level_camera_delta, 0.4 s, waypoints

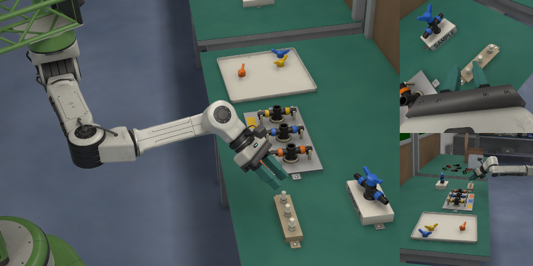R 124 993 1111, 64 66 -39, -52 0 -85, 30. Base. Camera 1886, -5 60 80, 100 8 0

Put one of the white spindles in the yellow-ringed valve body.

R510517493 B500500500
